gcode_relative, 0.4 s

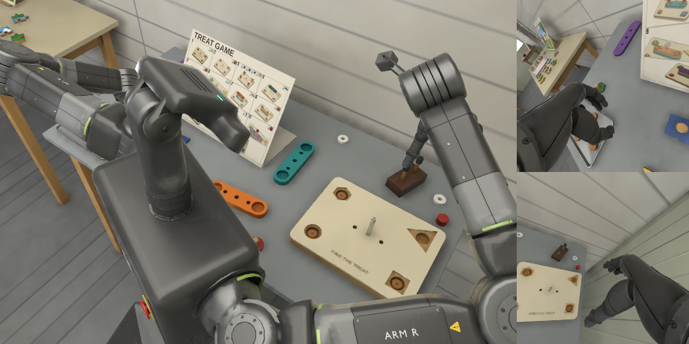R 453 -112 460, 0 0 -100, 100 0 0, 96, tips 15 -12 123, 21 106 124, 4 106 125, -13 107 122, -28 104 102. L 118 669 107, 0 -1 -100, -17 -99 1, 39, tips 15 -20 124, 23 -73 125, 6 -73 125, -9 -40 66, -21 -39 59. Base. Camera -97 -394 1010, 35 55 -76, 85 -53 1

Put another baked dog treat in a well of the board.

T1 G91 G1 X-0.3 Y0.1 Z0.1
T2 G91 G1 X-59.0 Y77.6 Z-0.4 A-0.1 B-0.2 C9.3 S38.7
